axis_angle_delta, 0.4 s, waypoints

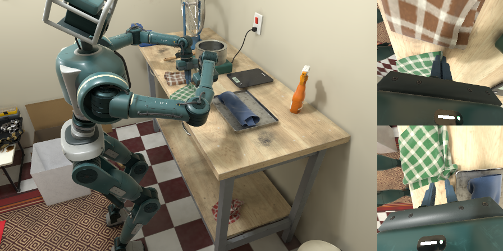R 493 -11 959, -1 33 -94, 99 14 4, 24. L 498 191 909, 0 -20 -98, 100 0 0, 2. Base. Camera 42 -1081 1647, 27 75 -61, 94 -34 -1

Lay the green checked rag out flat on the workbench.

right position: 0.9 1.1 -0.3; rotation: -0.05 -0.30 0.95 28.3
left position: 0.0 0.0 0.0; gripper: 0.3
